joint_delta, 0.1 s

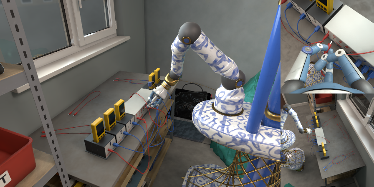R joints -40 41 -50 138 116 62 -22, 486 93 876, 49 48 -73, 29 -88 -38, 11, tips 0 -6 142, -18 -10 95, -5 14 146. Torso joints 528. Base. Camera 48 1006 1501, 42 -78 -47, -89 -46 -4

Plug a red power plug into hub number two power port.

R599597595507591646497498t500513490i500500501m509478490 B500500500
